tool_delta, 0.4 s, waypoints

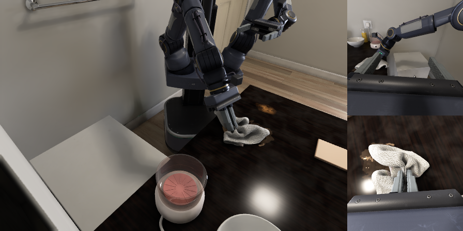R 202 437 467, 37 79 -49, -80 1 -60, 8. L 313 243 792, -81 7 -59, -59 2 81, 110. Camera 1213, 2 65 76, 100 -2 0

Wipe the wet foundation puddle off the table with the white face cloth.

R487476503500497499496 L500500501500500500500
